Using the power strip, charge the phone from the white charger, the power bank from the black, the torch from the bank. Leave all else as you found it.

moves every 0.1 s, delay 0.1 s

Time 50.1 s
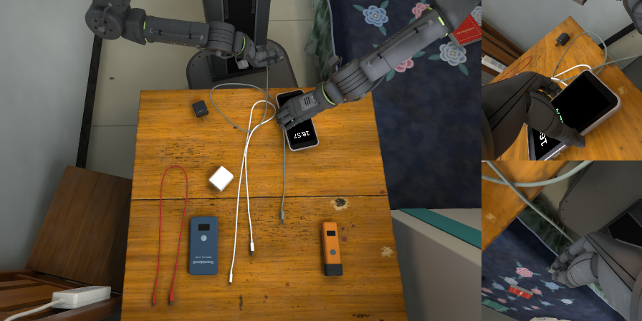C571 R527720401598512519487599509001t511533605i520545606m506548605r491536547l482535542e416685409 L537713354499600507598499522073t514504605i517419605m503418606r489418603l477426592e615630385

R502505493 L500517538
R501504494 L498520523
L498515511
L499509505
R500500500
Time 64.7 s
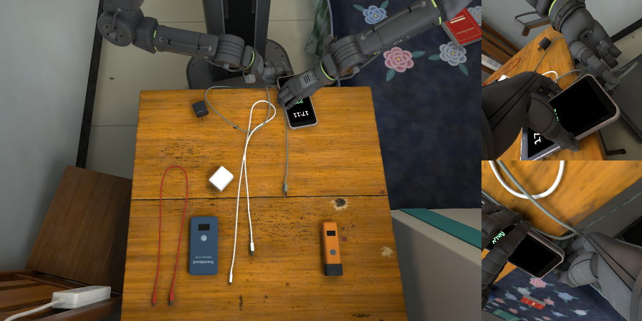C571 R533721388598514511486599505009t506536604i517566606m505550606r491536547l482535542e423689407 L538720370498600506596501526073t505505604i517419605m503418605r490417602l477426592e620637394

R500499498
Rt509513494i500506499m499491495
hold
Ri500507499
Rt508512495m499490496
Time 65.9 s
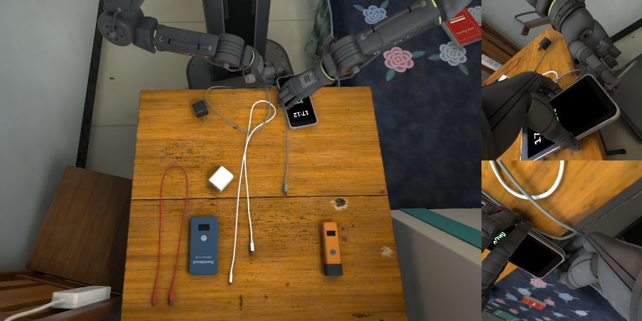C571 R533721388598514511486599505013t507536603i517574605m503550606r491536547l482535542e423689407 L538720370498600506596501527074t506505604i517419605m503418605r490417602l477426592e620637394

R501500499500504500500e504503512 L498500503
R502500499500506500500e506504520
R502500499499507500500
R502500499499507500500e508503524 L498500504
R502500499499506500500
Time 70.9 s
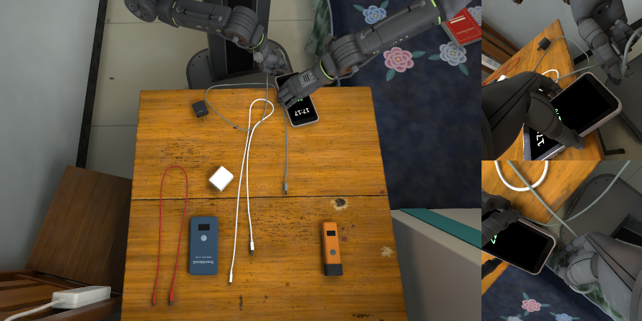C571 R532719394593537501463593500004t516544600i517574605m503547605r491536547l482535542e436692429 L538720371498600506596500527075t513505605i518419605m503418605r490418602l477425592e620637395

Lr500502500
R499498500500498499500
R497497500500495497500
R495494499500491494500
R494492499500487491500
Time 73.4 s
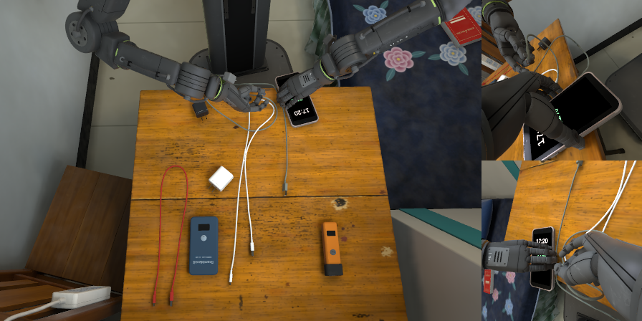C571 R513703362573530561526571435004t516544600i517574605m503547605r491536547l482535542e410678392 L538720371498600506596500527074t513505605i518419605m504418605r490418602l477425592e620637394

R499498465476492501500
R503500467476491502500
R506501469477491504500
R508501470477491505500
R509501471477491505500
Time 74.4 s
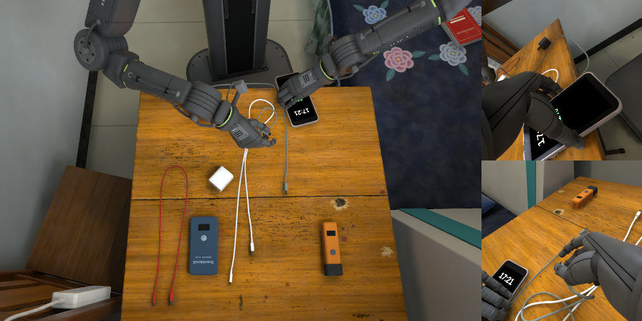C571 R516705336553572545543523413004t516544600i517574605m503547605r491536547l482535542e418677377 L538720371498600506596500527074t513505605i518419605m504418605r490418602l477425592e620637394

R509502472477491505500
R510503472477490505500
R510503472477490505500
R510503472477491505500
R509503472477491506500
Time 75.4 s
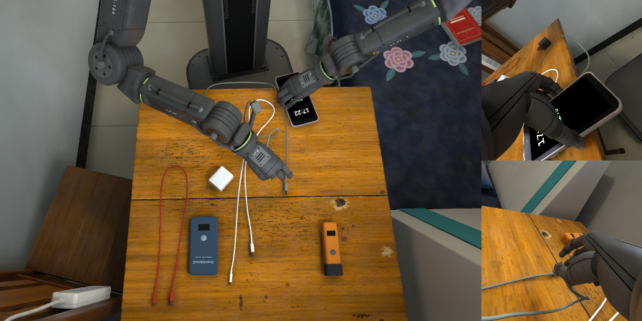C571 R523709311532595501566478428004t516544600i517574605m503547605r491536547l482535542e428675367 L538720371498600506596500527074t513505605i518419605m504418605r490418602l477425592e620637395

R509504473477491505500
R509504473477491505500
R508504473477491505500
R508504474478491505500
R507503479482492504500
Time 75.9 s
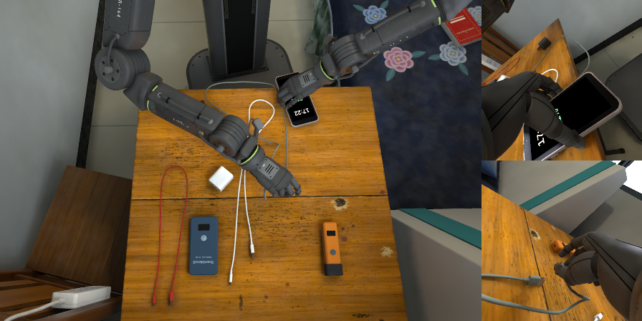C571 R526710300527594478575465444004t516544600i517574605m503547605r491536547l482535542e433674363 L538720371498600506596500527074t513505605i518419605m504418605r490418602l477425592e620637395

R504502487488495503500
hold
hold
hold
hold
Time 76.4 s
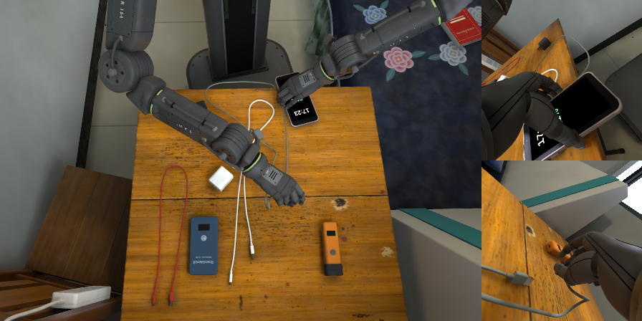C571 R527711294526590465580460456004t516544600i517574605m503547605r491536547l482535542e436673360 L538720371498600506596500527074t513505605i518419605m504418605r490418602l477425592e620637395

R502504494497499501500
R504508488493497502500
R505512483493497502500
R505514483494498501500
R505516484
R505517486498499500500
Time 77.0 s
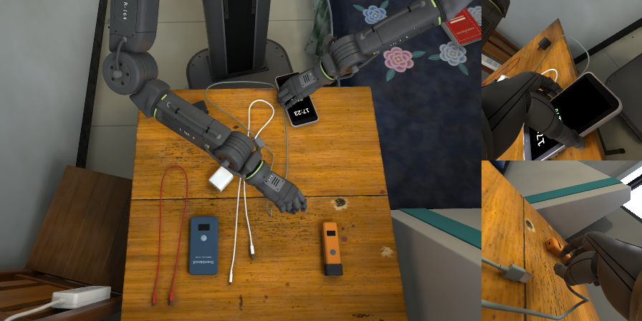C571 R529715290525588460582459461003t517544600i517574605m503546605r491536547l482535542e439672358 L538720371498600506596500527074t513505605i518419605m504418605r490418602l477425592e620637395

R504516486
R503515488
R502511492
R501505496
R500502499
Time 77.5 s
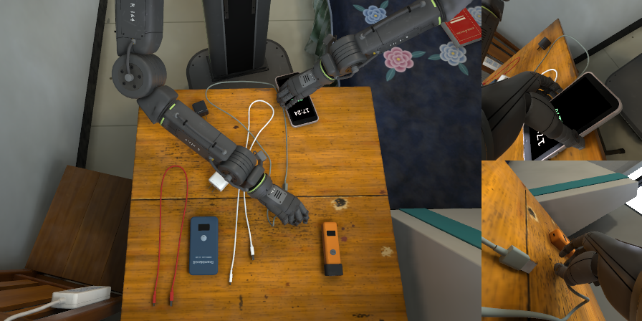C571 R531721284526587458583458462003t517544600i517574605m503546605r491536547l482535542e445669355 L538720371498600506596500527074t513505605i518419605m504418605r490418602l477425592e620637395

hold
hold
hold
Rt498501499m500497498
Rt500499500m500499500
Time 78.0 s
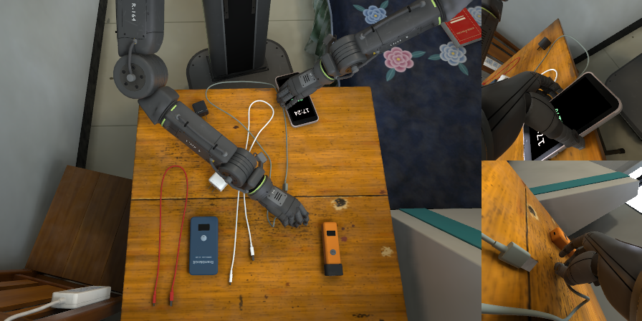C571 R531722284526587459583458462002t517545599i517574605m503546605r491536547l482535542e446669354 L538720371498600506596500527074t513505605i518419605m504418605r490418602l477425592e620637395

Ri500501500m500501500
Rt499498501i500502500m500502500
Rt499497501i500503500m500502500
Rt499496501i500504500m500503500
Rt497479504i501507500m500514500r500499503l500499503
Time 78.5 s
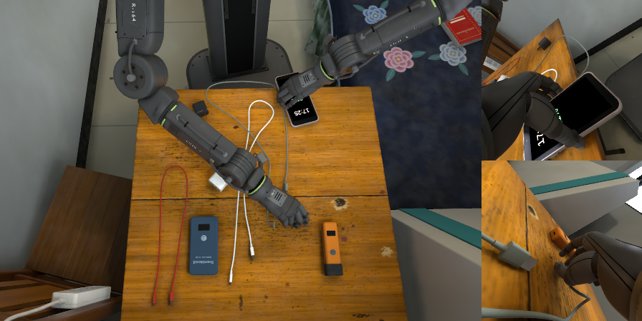C571 R531722283525587458583458462005t517545599i517576605m502549605r491536547l482535542e446669354 L538720371498600506596500527074t513505605i518419605m504418605r490418602l477425592e620637395

Rt496468505i502504500m501518500
Rt495463505i502501500m503515500r500498506l501498505
Rt495462503i501497500m502504500r500500503l500500503
Rt496462502i501496500r500500503l500500503
Rt497462501i500496500m501497500
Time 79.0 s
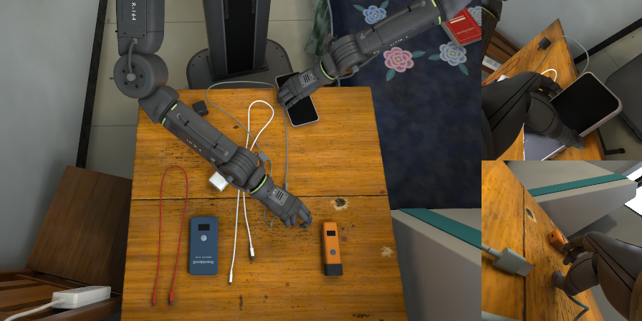C571 R532720284526587458582457463031t513529600i519580605m505566605r491534552l482533547e446669354 L538720371498600506596500527074t513505605i518419605m504418605r490418602l477425592e620637395

Rt499465501i500496500r500500502
Ri500496500l501500501
Rt502469500i500496500
Rt503470500i500495500r500499501
R495508501t503474501i500498500m500498500l500499501
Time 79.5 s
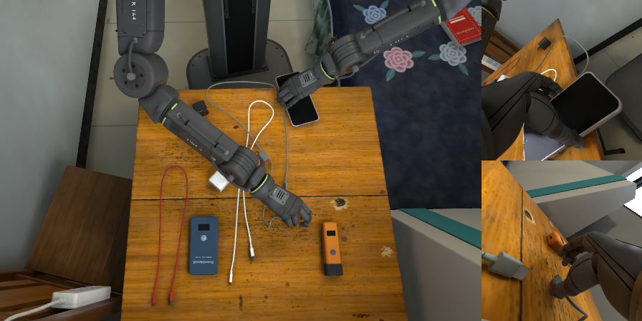C571 R532719284526587458582457463035t511521602i520573605m506564605r491535554l482533549e446668354 L538720371498600506596500527074t513505605i518419605m504418605r490418602l477425592e620637394

R495500501t502490503i500494500m500496500
R496489501501501501500t502497503i500489500m500496500
R497480501502505500500t501499502i500488500m500496500 L499500500
R497473501504510499500i500496500m500495499l501500499
R496476501507515498500t503524492i499488497m499485495r500500498l501501498
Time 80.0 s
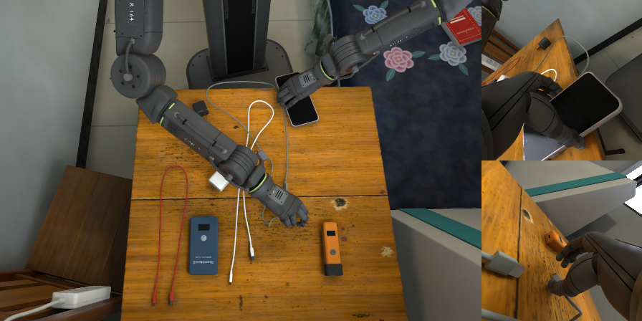C571 R531717283525588459582459461028t512519604i520562605m506559605r491534555l482532550e444669355 L538720371498600506596500527074t513506605i518419605m504418605r490418602l477425592e620637394

R495484500509519498500t500499500i500498500m500500501r500500501l501500500
R494492499509521498500t500503500i500497500m500500501r500500501
R494495499510523498500t499489503i501503501m500508502l500500501
R494496500510523498500m500504501
R494496500510523497500
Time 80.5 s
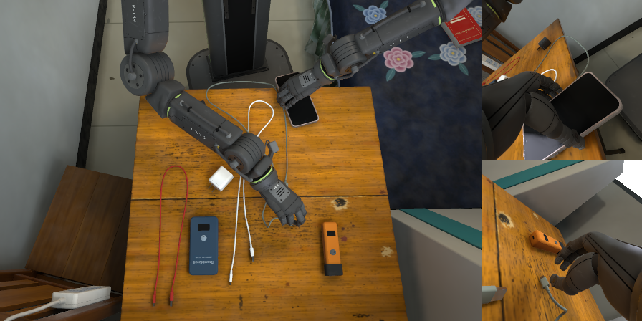C571 R529711284518591463571462441016t513527603i519556605m505554605r491534555l482533550e447676361 L538720371498600506596500527074t513505605i518419605m504418605r490418602l477425592e620637395

R494497500510523498500
R495497500510523498500
R495497500510523498500e520503504
R495497500510522498500e516499499
R495497501510522498500e513495495
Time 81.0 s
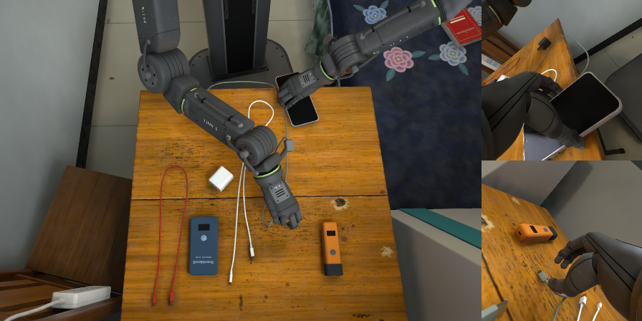C571 R527710284511596474544471415024t513521604i520557605m505558605r491534556l482533550e455680365 L538720371498600506596500527074t513505605i518419605m504418605r490418602l477425592e620637395

R494497500510522498500e514494494
R495496500510522498500
R494497500510522498500
R495497500510522498500
R494497500511522498500
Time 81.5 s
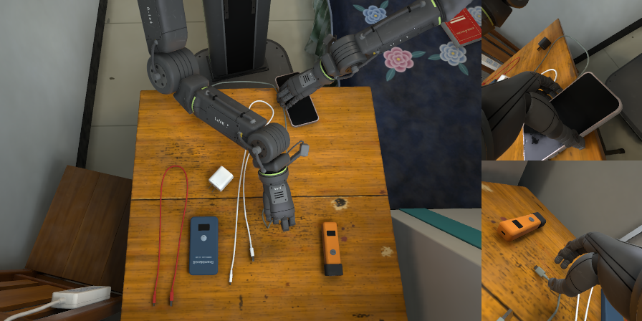C571 R525709284508599485515484402024t513521604i520557605m505558605r491534556l482533550e461679364 L538720371498600506596500527074t513505605i518419605m504418605r490418602l477425592e620637395

R495497500510521498500
R495497500509519498500
R495498500507516499500
R496498501506512499500
R497498501504508500500
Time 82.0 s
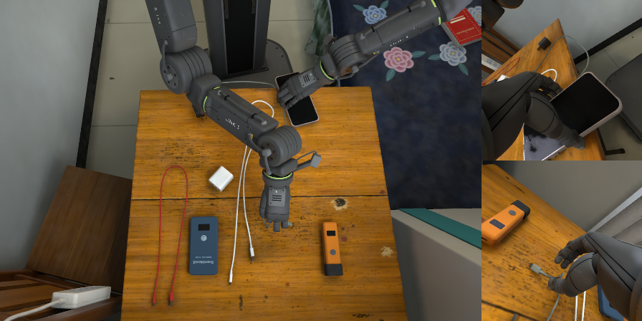C571 R523709284508600495489496401024t513521604i520557605m505558605r491534556l482533550e469677363 L538720371498600506596500527074t513505605i518419605m504418605r490418602l477425592e620637395

R499499501502504500500
hold
hold
hold
hold
hold
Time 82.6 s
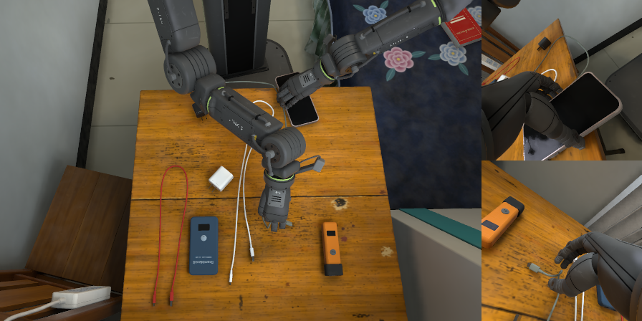C571 R522708284508600499480500402024t513521604i520557605m505558605r491534556l482533550e471676362 L538720371498600506596500527074t513505605i518419605m504418605r490418602l477425592e620637395

R498499500
hold
hold
R499499500
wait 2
R506503499500503502500
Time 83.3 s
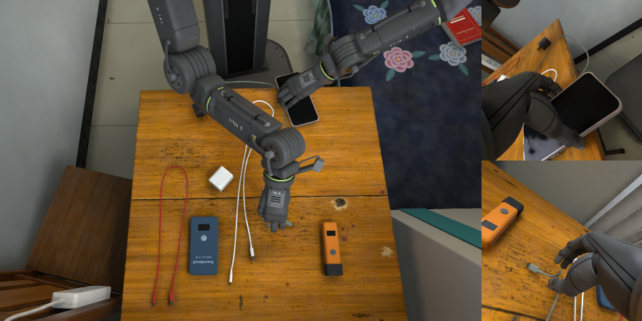C571 R522708284508600499480500402024t513521604i520557605m505558605r491534556l482533550e471676362 L538720371498600506596500527074t513505605i518419605m504418605r490418602l477425592e620637395

R512509496501506504500e517486490
R518516494502508506500e526477486
R519520493502509507500e530471485
R513523495501507505500e525475488
R506522497e515483492
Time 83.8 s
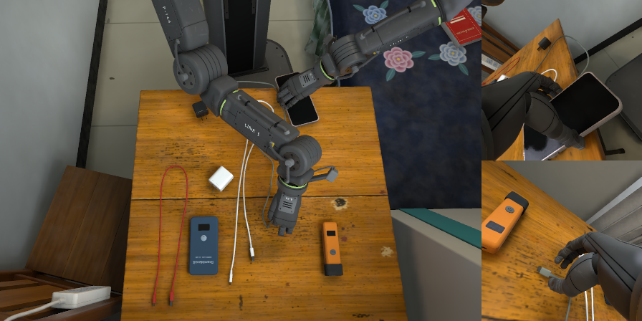C571 R528714282502600501472501404024t513521604i520557605m505558605r491534556l482533550e477670359 L538720371498600506596500527074t513505605i518419605m504418605r490418602l477425592e620637395

R501516499e507491495
Re503496497
hold
hold
hold
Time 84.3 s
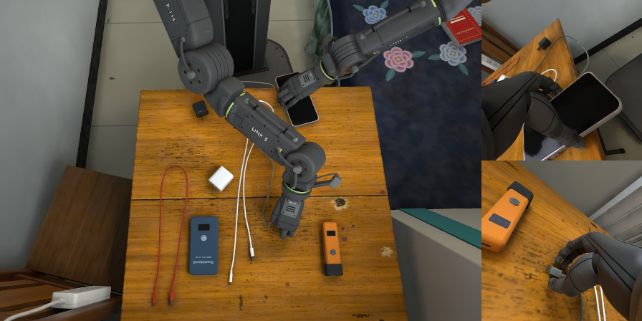C571 R529719281500600500469500405024t513521604i520557605m505558605r491534556l482533550e481666356 L538720371498600506596500527074t513505605i518419605m504418605r490418602l477425592e620637395

R499500501501500499500t500502500i500498500m500497499
R499500500503500499500t500505499
R498500500505499498500t502521493i499491497m500490496r500500498l500500499e499492493
R498499499507498496500t500501500i500499500m500500501r501500500l501500500
R497499499509498495500t501514495i499492498m500493497r500500499l500500499
R497499498510498495500t502520491i498488496m499489495r500500497l500500498e500487490
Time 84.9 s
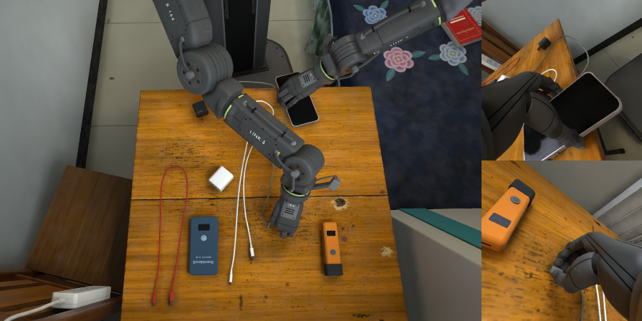C571 R529719281503600506470507405008t513531602i520552604m505552604r492534555l482533550e481664355 L538720371498600506596500527074t513505605i518419605m504418605r490418602l477425592e620637395

R498500498511498495500t502520491i498489496m499489495r500500497l501500498
R498499498510498495500t502512495i499493498m499493498l501501498
R498500499510498495500t501507498i500497500m500496500r500500498l501501498
R498500500508498495500t501502500i500500501m500498500r500500498e502487492
R498501501t500499501i500501501m501499500r500500498l500500498
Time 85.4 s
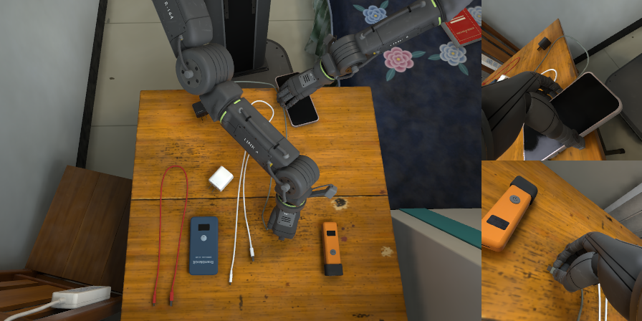C571 R528719280509597520474522406001t513535602i519548604m505549604r492534551l483534546e481660352 L538720371498600506596500527074t513505605i518419605m504418605r490418602l477425592e620637395

R498502500503499498500t500497501i500501500m501500500r500500498l500500498
R499502501t499499501i501499500m500498500r500501498
Rt499499500i501500500m500499500r500501499
Rt500499501r500501501l500500501
Rt500498501m500501501r500500502l500500502
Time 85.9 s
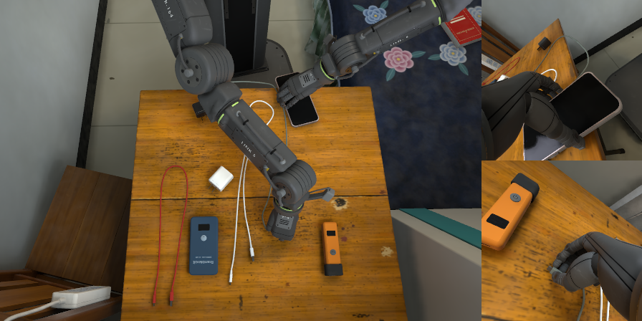C571 R528720280511596524476526407004t512532603i520549604m505549604r492535549l482534544e481657350 L538720371498600506596500527074t513505605i518419605m504418605r490418602l477425592e620637395

Rr500500503
Rl500500502
Rt501503499i499498500m500498499
Rt501507498i499497500m500496499r499500499l500500499
Rr499500498
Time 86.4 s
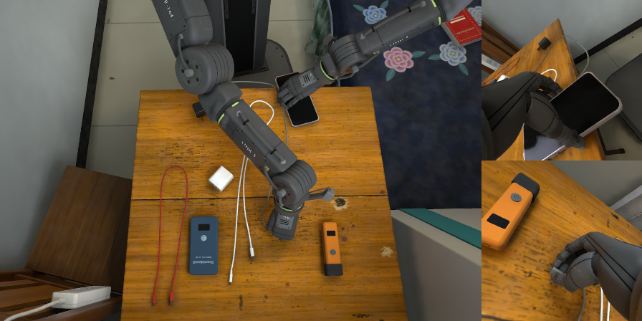C571 R528720281511596524476526407005t513531604i520549605m505548605r492535552l482534547e481657350 L538720371498600506596500527074t513505605i518419605m504418605r490418602l477425592e620637395

Ri500497499m500497499
Rt500506498i500496498r500500498l500501498
Ri500496499m500497498r500501498
Rr500501498
Rr500501498l500501498
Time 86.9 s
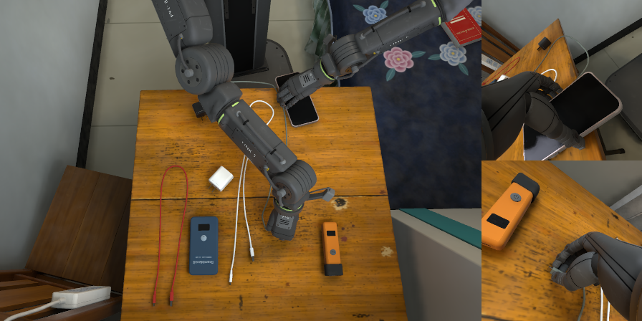C571 R528720281511596524476526407003t513532604i520547605m505547604r491535549l482535544e481657350 L538720371498600506596500527074t513505605i518419605m504418605r490418602l477425592e620637395

hold
hold
R499499501498500501500
R499500501497500501500e496501499
R499500502494500502500e492504499
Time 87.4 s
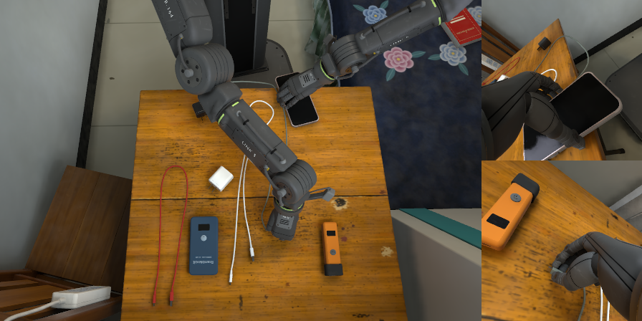C571 R528720280511596524476526407003t513532604i520547605m506547604r491536547l481536543e481657350 L538720371498600506596500527074t513505605i518419605m504418605r490418602l477425592e620637395

R499500502492500502500
R499501503490500503500
R499501504489500503500
R499502504488500504500t502507498m499497499
R499502503489500503500
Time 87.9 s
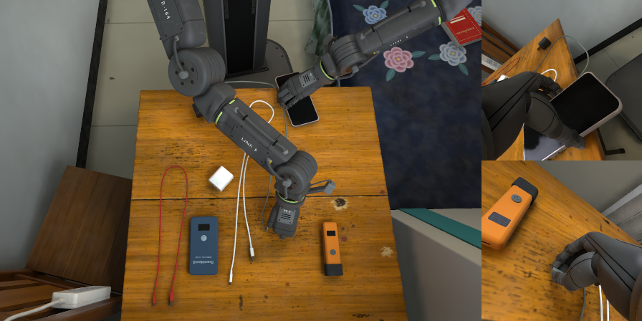C571 R528720281507599511475513404003t512532604i520547605m506547604r491536547l481536543e477660351 L538720371498600506596500527074t513505605i518419605m504418605r490418602l477425592e620637395

R499502503491500503500
R499501502493500502500
R499501501495500502500
R499501501
hold
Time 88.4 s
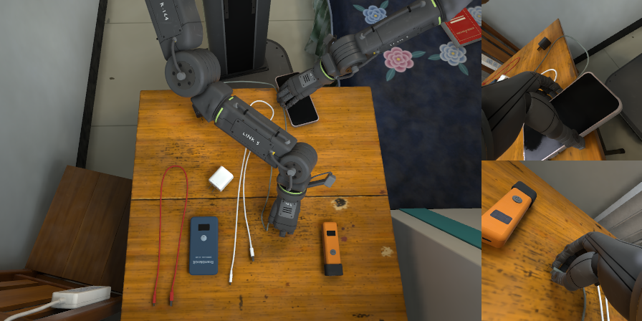C571 R528720281503600500475501403003t513532604i520547605m505548605r491536547l481536543e475664352 L538720371498600506596500527074t513505605i518419605m504418605r490418602l477425592e620637395

R499501501499500500500
hold
R499501500
Rt502510497i499496498m500496498
Rt503516494i498493497m500493497l501499501
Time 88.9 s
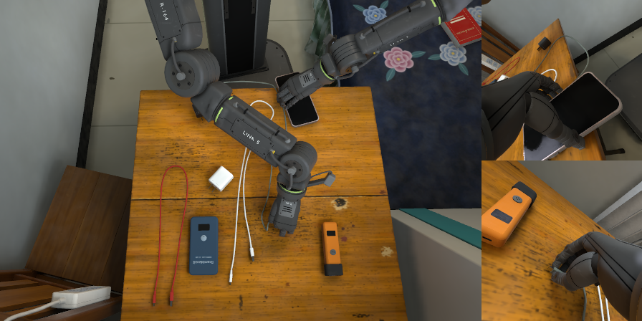C571 R528720281503600499475500403003t513532604i520547605m505548605r491536547l481536543e474664353 L538720371498600506596500527074t513505605i518419605m504418605r490418602l477425592e620637395

Rt503518493i498492497m500491496
hold
hold
R499499500t503518492l500501499
R499490500t504524488i498489495m499489494
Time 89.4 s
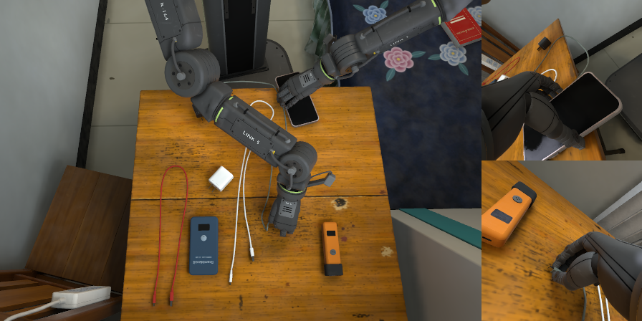C571 R528720281503600499475500403001t512532604i519546604m506547605r491536547l482535543e474664353 L538720371498600506596500527074t513505605i518419605m504418605r490418602l477425592e620637395

R498480502t505525487m499488493e492495494
R494472509503502497500t504525487i498487494m498487493e481497492
R491467518505504495500e466485483
R483472531509506491500e449467472
R475480544513509489500e438455470
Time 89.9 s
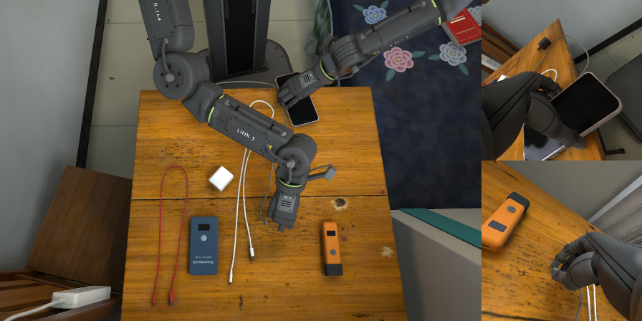C571 R527712284507600501473503404000t513533603i522546604m503546604r491536547l482536542e469663350 L538720371498600506596500527074t513505605i518419605m504418605r490418602l477425592e620637395

R466488556517512487500e434457477
R462492562519513486500e435467488
R462492564520514485500e437479499
R463491563520513485500e439489508
R464490563520513485500e441496515
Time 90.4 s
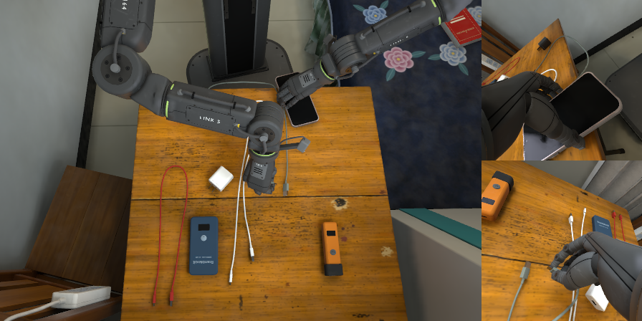C571 R516706306528594518461528412000t513533603i522545604m503546604r491536547l482536542e443649343 L538720371498600506596500527074t513505605i518419605m504418605r490418602l477425592e620637395

R465490563519513484500e442499521
R466490563519513484500
R467490563518513484500i495487494
R473493564519513484500
R482498566519514483500
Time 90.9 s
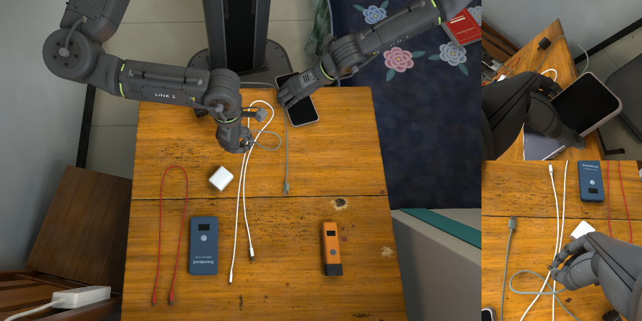C571 R503702331552579532456557430000t513533603i521546605m503546604r491536547l482536542e420648351 L538720371498600506596500527074t513506605i518419605m504419605r490418602l477425592e620637395

R495504566519514483500
R508511565519514483500e481514524
R518516564519513484500i495486493e491520520
R524519563518513484500e498525519
R527520562518513484500e501529521
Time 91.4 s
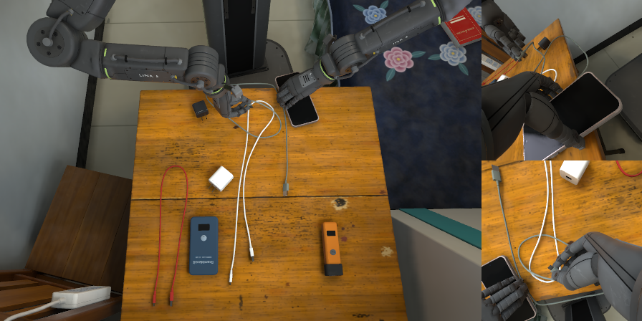C571 R505705357574556537461581456000t513533603i516547605m503544604r491536547l482536542e407652362 L538720371498600506596500527074t513506605i518419605m504419605r490418602l477425592e620637395

R527520563517513484500t502525487i503486494m501492496e503532524
R528520563517513484500
R528520563517513484500t499525487i502484493m501494497
R528520563517513484500e506543548
R528521563517513484500t498525487m502490494e506546563
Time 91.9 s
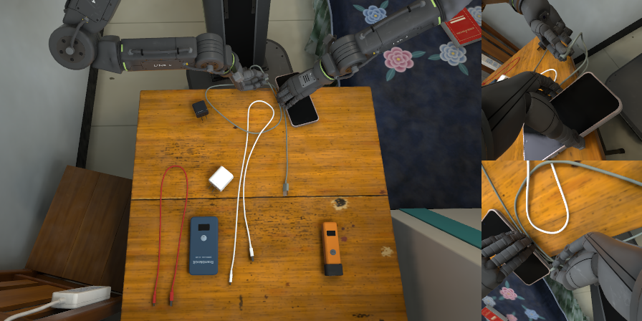C571 R517713382590529532475595482000t515533603i522546605m503545605r491536547l482536542e409666372 L538720371498600506596500527074t513506605i518419605m504419605r490418602l477425592e620637394

R527521555516513485500e508543570
R526521543514511486500e511536566
R521519522510509490500t503525488i494490495m496486493e512526550
R515516502e512516527
R509511492t506525487m495485492e509508509
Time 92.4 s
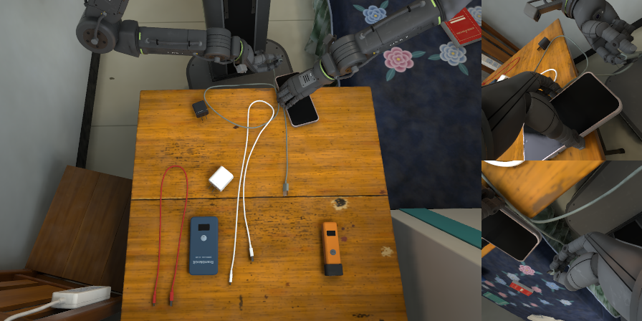C571 R527720399597506522493600504000t510533603i522542603m509549606r491536547l482536542e413681396 L538720371498600506596500527074t513506605i518419605m504419605r490418602l477425592e620637394

R504506491e506504501
Rt507525487i496491495m497484491
Rt506518493i496493497m502487493
R500500500i496491496
Rt502519492i498492497m503492497
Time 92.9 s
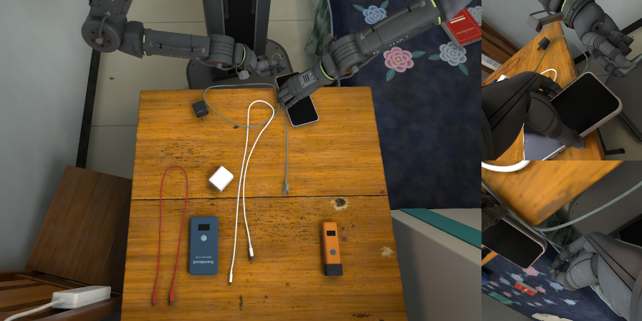C571 R529722396598505520494600505001t513532604i520546605m502546604r491536547l482536542e415684398 L538720371498600506596500527074t513506605i518419605m504419605r490418602l477425592e620637394

Ri499491496m501492496
hold
hold
R500499497497500501500
R501499493494500501500
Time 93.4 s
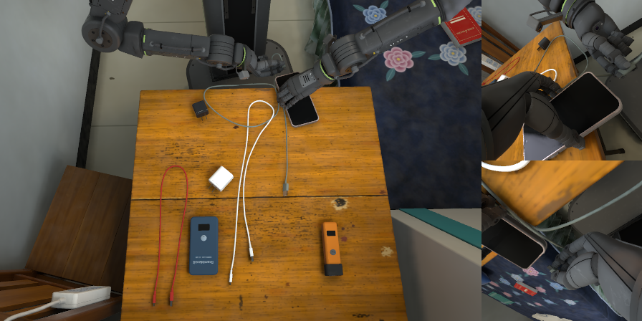C571 R529722396598505520494600505001t514532604i520546605m505546605r491536547l482536542e415684398 L538720371498600506596500527074t513506605i518419605m504419605r490418602l477425592e620637394

R502499491492500501500
R502500491492500501500
R502500494494500501500
hold
hold
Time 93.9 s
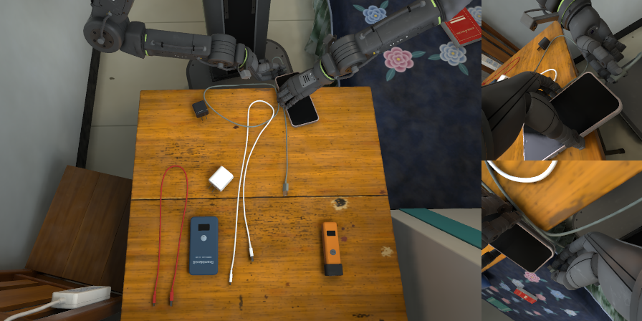C571 R530722393598508520492600496001t514532604i520546605m505546605r491536547l482536542e416684398 L538720371498600506596500527074t513506605i518419605m504419605r490418602l477425592e620637394

R500499500
hold
hold
R500500499
hold
R500500498
